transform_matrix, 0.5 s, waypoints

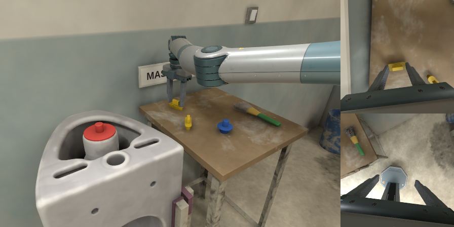R 362 -17 322, 0 0 -100, 0 -100 0, 128. L 587 702 35, 0 0 -100, -66 -75 0, 59. Base. Camera -358 769 476, 88 -4 -47, -3 -100 2
right matrix: 1.000 0.000 -0.002 0.362 0.000 -1.000 -0.002 -0.017 -0.002 0.002 -1.000 0.322; gripper: 0.128
left matrix: 0.747 -0.665 0.003 0.587 -0.665 -0.747 0.000 0.702 0.002 -0.002 -1.000 0.035; gripper: 0.059
base: 0.000 0.000 0.000

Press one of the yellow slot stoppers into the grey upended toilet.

left matrix: 0.747 -0.665 0.002 0.587 -0.665 -0.747 0.005 0.702 -0.002 -0.005 -1.000 0.034; gripper: 0.025
